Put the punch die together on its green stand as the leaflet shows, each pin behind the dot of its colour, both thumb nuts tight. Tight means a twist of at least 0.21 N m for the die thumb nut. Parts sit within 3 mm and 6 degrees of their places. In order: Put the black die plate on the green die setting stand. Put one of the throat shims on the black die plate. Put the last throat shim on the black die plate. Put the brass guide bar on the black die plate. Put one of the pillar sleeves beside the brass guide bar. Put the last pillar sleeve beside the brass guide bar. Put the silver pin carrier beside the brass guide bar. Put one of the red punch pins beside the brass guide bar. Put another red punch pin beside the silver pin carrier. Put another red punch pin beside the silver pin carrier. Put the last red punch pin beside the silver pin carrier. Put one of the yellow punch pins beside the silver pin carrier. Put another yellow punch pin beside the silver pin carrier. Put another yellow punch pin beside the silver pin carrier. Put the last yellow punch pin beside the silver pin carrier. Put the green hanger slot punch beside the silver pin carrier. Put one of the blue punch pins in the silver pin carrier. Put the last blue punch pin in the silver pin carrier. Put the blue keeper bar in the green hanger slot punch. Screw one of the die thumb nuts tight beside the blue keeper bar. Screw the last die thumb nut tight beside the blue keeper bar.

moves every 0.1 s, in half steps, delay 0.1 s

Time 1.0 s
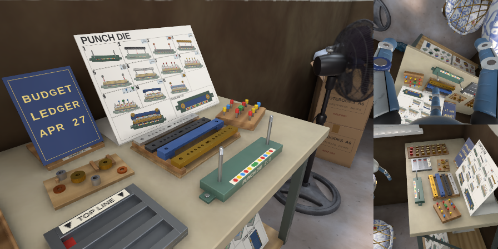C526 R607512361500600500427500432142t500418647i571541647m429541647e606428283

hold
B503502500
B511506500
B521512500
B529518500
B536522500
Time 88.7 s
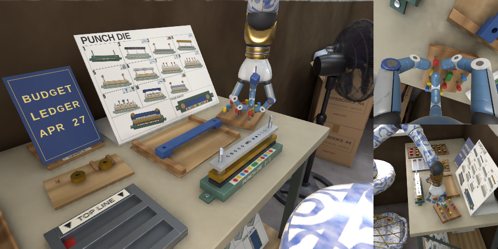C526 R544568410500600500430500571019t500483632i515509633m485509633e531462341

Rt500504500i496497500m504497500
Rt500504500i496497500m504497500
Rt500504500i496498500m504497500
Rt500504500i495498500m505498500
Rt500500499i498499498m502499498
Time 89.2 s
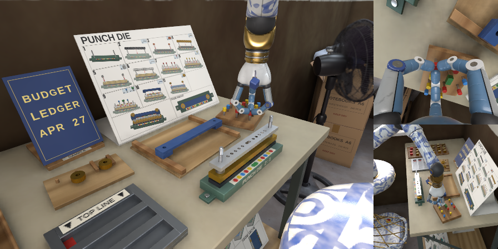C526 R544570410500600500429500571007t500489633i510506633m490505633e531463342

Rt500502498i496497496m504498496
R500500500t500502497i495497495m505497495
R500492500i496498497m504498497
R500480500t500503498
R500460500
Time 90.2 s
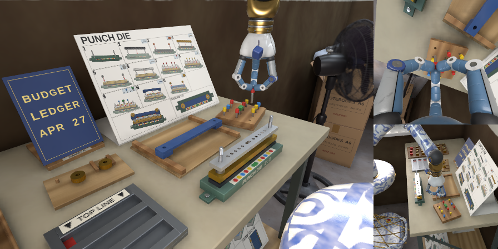C526 R544549408500600501431499572006t500489632i509505632m491505632e533455335

R466432422498512499500
R461448411497512500500
R457460403497512500500
R457470401498512499500e517458410
R454482398498512499500e523462415
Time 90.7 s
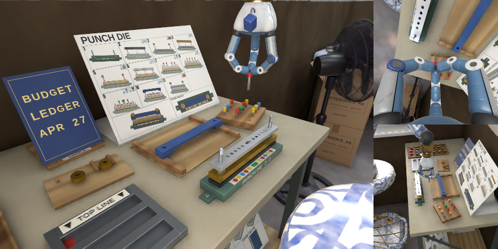C526 R534534385499600501438498579006t500489632i509505632m491505632e535440313

R454492398497512500500e533468425
R455502399497512500500
R456514398498512499500
R458532402497512498500
R463548413497510500500
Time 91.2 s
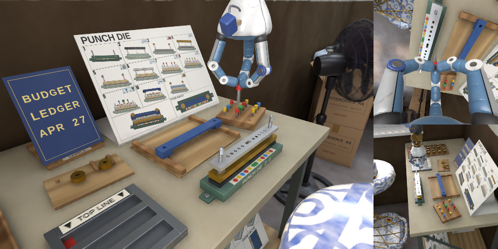C526 R522535358500600502448498585006t500489632i509505632m491505632e546431293

R473560440497508500500
R486564465
R495554486
R498536496i496497497m504497497
R500518500
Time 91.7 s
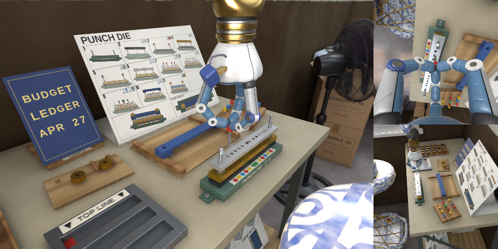C526 R517550347500600500452500588006t500489632i509505632m491505632e541432290

hold
hold
hold
R500502500
R500506500
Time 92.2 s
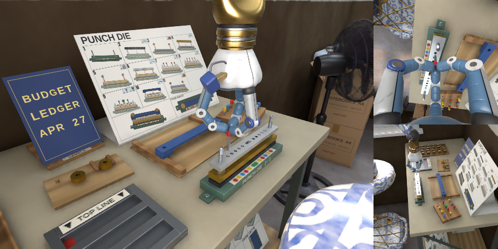C526 R517551347500600500452500588006t500489632i509505632m491505632e539433291

R500510500
R500512500
R500510500
R500508500
R500506500
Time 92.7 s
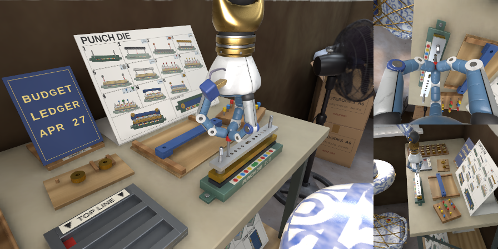C526 R517554347500600500452500588006t500489632i509505632m491505632e537434292

R500506500
R500506500
R500508500
R501510498
R501512498
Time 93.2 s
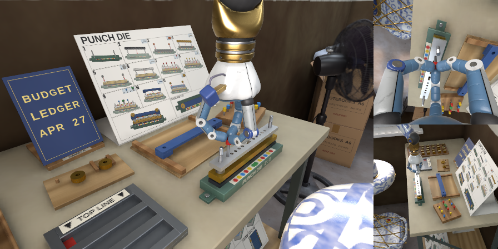C526 R517556347500600500452500588006t500489632i509505632m491505632e535435293

R500512500
R500510500
R500510500
R502510501
R500512500
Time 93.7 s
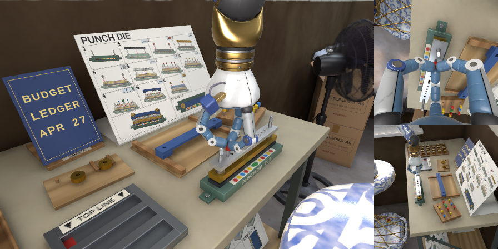C526 R517559347500600500452500588006t500489632i509505632m491505632e533436294

R500512500
R500510500
R501510498
R501508498t500504497i497496497m503497498
hold
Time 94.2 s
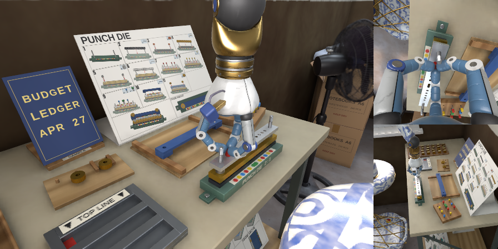C526 R517562347500600500452500588006t500489632i509505632m491505632e531437296

hold
hold
R500500500502502501500t500502499i498499499m501499499
Rt500499500i500501500m500501500
R500498500502500501500i501501500m499501500
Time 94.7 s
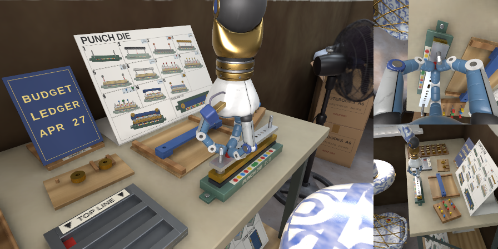C526 R517563347499600501452499588006t500489632i509504632m491505632e531437296

R499496502t500498500i502501500m498501500
R500486503t500495500i505503500m495502500
R501476508t500493500i506504500m494504500e508494489
R506472529
R512476554
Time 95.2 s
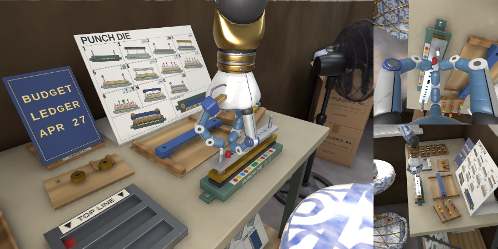C526 R517559348499600501452498588017t500483632i514508632m486508632e533436294

R518482583
R520490600
R523496607
R523500607
R523502607
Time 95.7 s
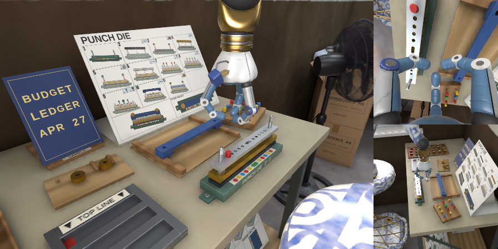C526 R522556372499600500452499588022t500481632i516509632m484509632e529441306

R523504607e481548573
R523508607
R524510608
R524512608
R523514607500500500500
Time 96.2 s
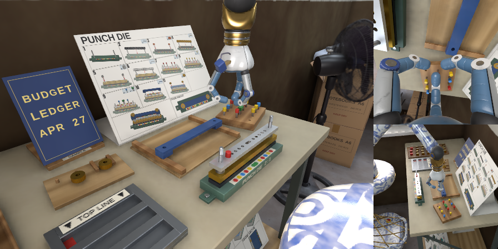C526 R529558401499600500452500588022t500481632i516509632m484509632e525454327

R521518606
R521522603
R518524590
R515524574
R511522553
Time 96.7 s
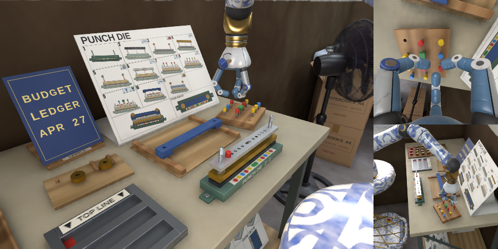C526 R534563427500600499452501587022t500481632i516509632m484509632e531473349

R505518534
R501510516
hold
R500500500
hold
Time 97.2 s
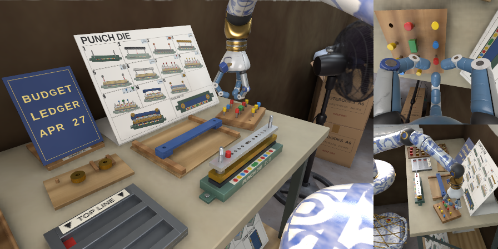C526 R535566433500600500452500588022t500481632i516509632m484509632e535481355

R500502500t500503500i498499500m502499500
R498512499t500505500i496498500m504498500
R497522498
R498518499t500504500i496498500m504497500
Rt500504500i496498500m504497500
Rt500504500i496498500m504497500
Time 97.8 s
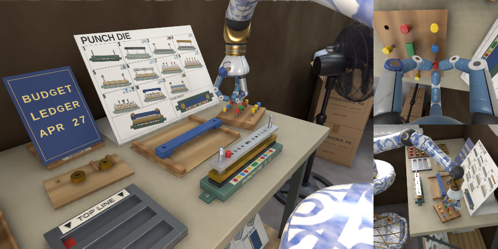C526 R535570433500600500452500588013t500486632i512507632m488507632e534483355

Rt500504500i496498500m504498500
Rt500502500i498499500m502499500
Rt500501499i498498498m503499498
Rt500502498i496497496m505497496
R500500500
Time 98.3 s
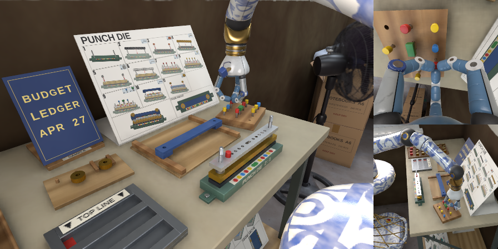C526 R535570433499600500452500588006t500489633i510506633m491505633e534482355

R500492500m504498497
R500478500t500503498i495498497
R500460500
R498444496e495476486
R497432478
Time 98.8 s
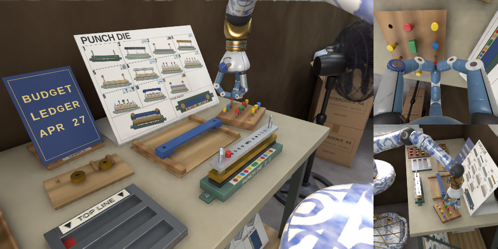C526 R535565433499600500452500588006t500489632i509505632m491505632e535480355

R493426452
R490434426
R486450408
R485462396
R483468392
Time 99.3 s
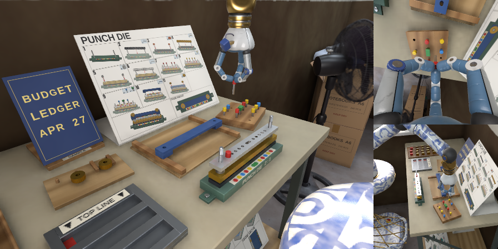C526 R533548419499600501452499588006t500489632i509505632m491505632e530462340

R485472389e491434408
R484476388
R482482390
R484486391
R484490388
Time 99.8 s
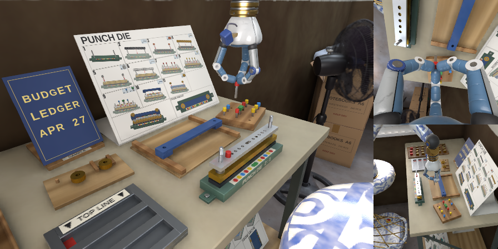C526 R529541390499600501452498588006t500489632i509505632m491505632e530444316

R484496388
R485506389
R486514395e545472439
R488530419
R492544444
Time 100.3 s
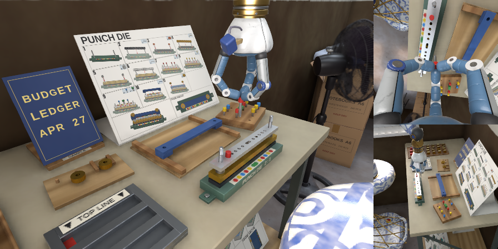C526 R525542361499600501452499588006t500489632i509505632m491505632e543432296

R496544472498500499500
R499534492
R500518500
hold
hold
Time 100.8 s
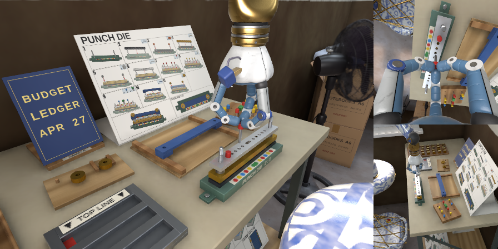C526 R524551354500600500452500588006t500489632i509505632m491505632e540433295

hold
R500500500
R501502498
R501506498
R500510500
R500512500
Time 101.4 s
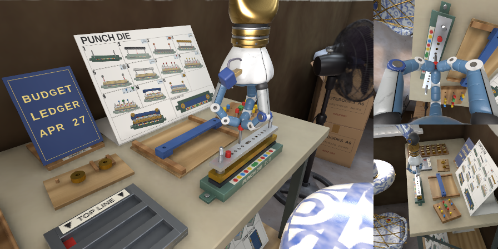C526 R524552353500600500452500588006t500489632i509505632m491505632e539434295

R500510500
R500508500
R500506500
R501506498
R503508500t500503497m504497497
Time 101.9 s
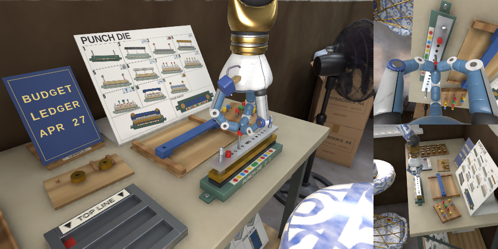C526 R524554354500600500452500588006t500489632i509505632m491505632e537435297

R502510501
R500510500
R500510500
R500510500
R500512500
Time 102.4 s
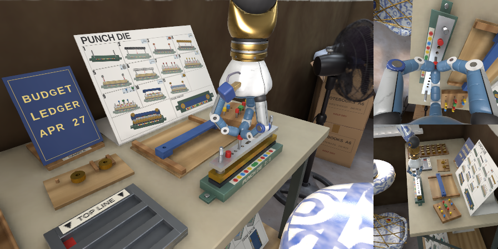C526 R524557353500600500452500588006t500489632i509506632m491505632e536435298

R500512500i496497497
R500510500
R500510500
R500510500
R500510500
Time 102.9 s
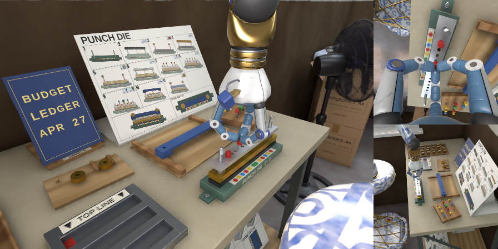C526 R524560354500600500452500588006t500489632i509505632m491505632e534437300

R500510500
R500508500
hold
hold
Rt500503498
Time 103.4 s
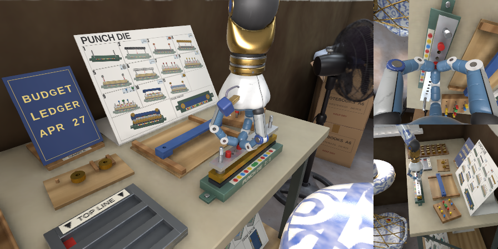C526 R524562354500600500452500588006t500489632i509505632m491505632e532438301

Rt500502499i498498499m502499499
R500500500502500501500t500499500i501500500m499500500
Ri501501500m499501500
R500496500t500498500i502501500m498501500
R502486501t500495500i505503500m495503500
R504476508500498500500t500494500i506504500m494504500
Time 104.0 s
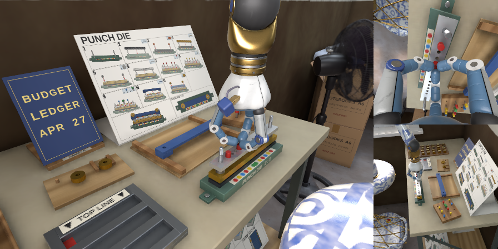C526 R524562354499600501452499588008t500488632i510506632m490505632e533437301

R509474532500496500500
R514478555500494500500t500497501
R522486581500494500500e481520543
R526492599500492500500m499501500e476530559
R526500606500488500500
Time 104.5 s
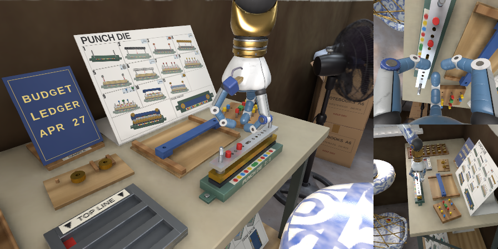C526 R527557365499600501449499586021t500481633i516510632m484509632e533438305

R528502606500488500500
R530506607501488498500
R528508606503488500500
R528512606502488501500
R528514606502488501500
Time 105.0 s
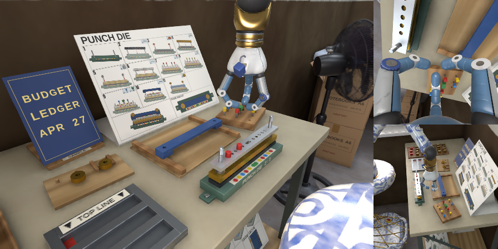C526 R534558393500600500439500580022t500481633i516510632m484510632e530450326

R528518606502488501500e512564578
R526520602503488500500
R525522591503490500500
R521524573502494501500
R512522551503496502500
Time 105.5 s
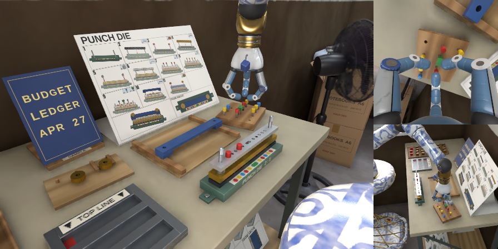C526 R541562420500600499431501573022t500481633i516510632m484510632e534467347

R508518533
R504510515503498500500
hold
hold
hold
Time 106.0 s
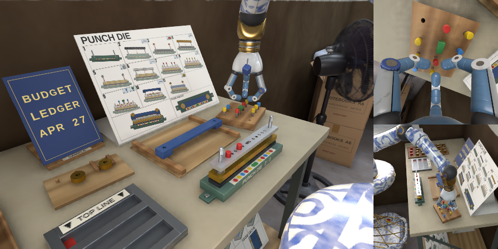C526 R543566428500600500429500571022t500481633i516510632m484510632e537474353

R499512502t500506499i496497500m504498500
R499524502
R500520500t500505500m504498500
Rt500504500i496497500m504497500
Rt500504500i496498500m504497500
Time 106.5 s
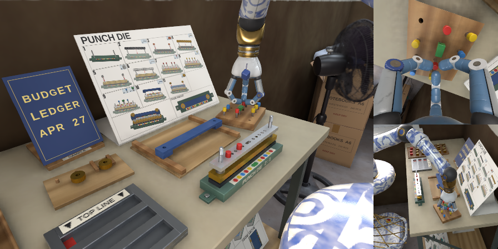C526 R543570428500600500429500571013t500486632i513507632m487508632e537475353

Rt500504500i496498500m504497500
Rt500504500i496498500m504498500
Rt500501499i498499498m502499498
Rt500502497i495497496m505497496
R499500502
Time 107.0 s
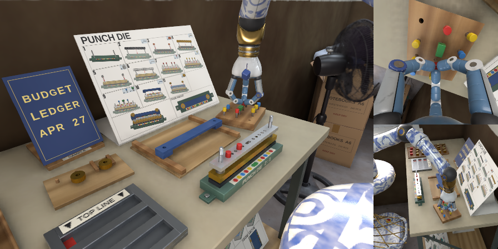C526 R543570428500600500429500571006t500490633i510506633m490506633e537475353

R500492500t500502498i496498497m504498497
R500480500
R500460500t500503498i495498496m505498496
R500444493
R496438465
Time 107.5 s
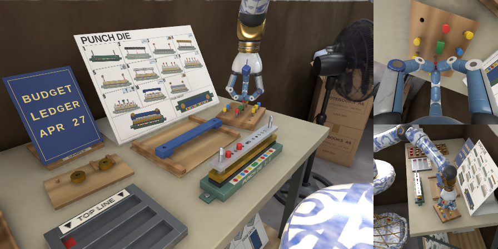C526 R543565428500600500429500571006t500490632i509505632m490505632e537473352

R491440436e481430441
R488446412e479422424
R487456400e485422416
R487464393e494428414
R487470390
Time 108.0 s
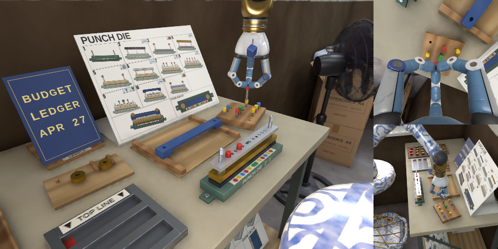C526 R541551411499600501429499571006t500490632i509505632m490505632e534455336

R487478390
R485482389
R485488389
R487498390
R489512407
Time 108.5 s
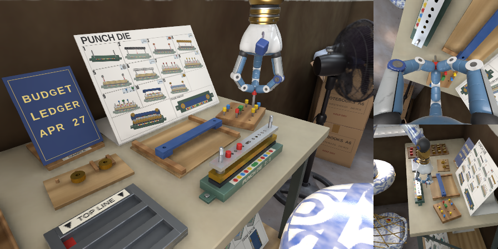C526 R538545382499600501430499571006t500490632i509505632m491506632e539438312

R490522426
R493528455
R497526480i496497497m504497497e484506501
R501518496
hold
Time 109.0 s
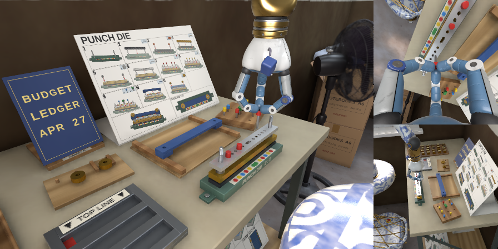C526 R536550366500600501430499571006t500490632i509505632m491506632e542434304

hold
hold
hold
R500504500
R500508500
R498512499
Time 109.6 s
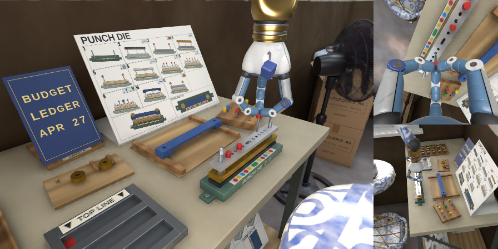C526 R536551366500600500430500571006t500489632i509505632m491506632e541435305

R500512500
R500510500
R500506500
R500506500
R500506500
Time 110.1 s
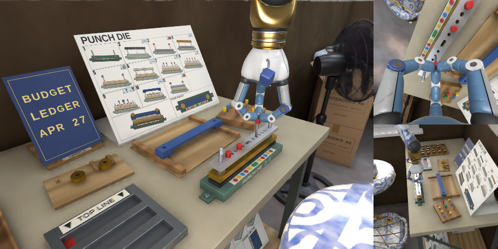C526 R536554365500600500430500571006t500489632i509505632m491506632e540436306

R500508500
R501510498
R501510498
R503510500
R502512501
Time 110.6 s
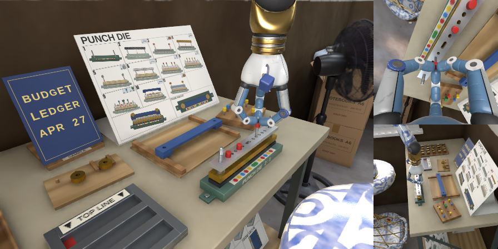C526 R536557365500600500430500571006t500489632i509505632m491506632e539437307

R500512500
R498510499
R500510500
R500512500
R500512500i496496497m503497498
